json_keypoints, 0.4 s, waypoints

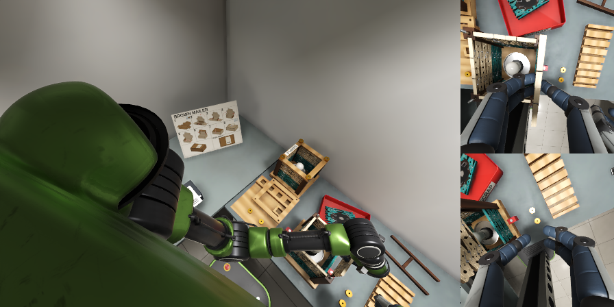R 336 -354 246, 18 -5 -98, -49 -87 -5, 20, tips 0 -19 145, 12 18 146, -12 18 147. L 412 -218 265, 19 -3 -98, -12 -99 1, 2, tips 0 10 145, 12 -9 145, -12 -9 145. Base. Camera 88 45 993, 44 38 -82, 66 -76 0
{"right": {"points": [314.6, -348.5, 364.1, 346.1, -336.8, 247.3, 326.7, -371.1, 245.3], "thumb": [0.0, -19.0, 145.2], "index": [11.5, 17.6, 146.5], "middle": [-11.5, 17.7, 146.8]}, "left": {"points": [390.1, -214.6, 382.9, 410.9, -228.7, 265.1, 413.6, -207.3, 265.0], "thumb": [0.0, 10.1, 144.9], "index": [11.5, -8.5, 145.3], "middle": [-11.5, -8.7, 145.2]}, "base": [0.0, 0.0, 0.000]}

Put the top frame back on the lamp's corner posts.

{"right": {"points": [314.3, -348.2, 364.4, 345.9, -336.4, 247.5, 326.4, -370.9, 245.5], "thumb": [0.0, -18.8, 145.3], "index": [11.5, 17.2, 146.5], "middle": [-11.5, 17.9, 146.8]}, "left": {"points": [383.8, -212.8, 371.9, 408.2, -227.0, 254.9, 410.7, -207.1, 254.7], "thumb": [0.0, -22.9, 123.9], "index": [11.5, 22.0, 124.7], "middle": [-11.5, 20.9, 125.6]}, "base": [-0.1, 0.0, 0.000]}
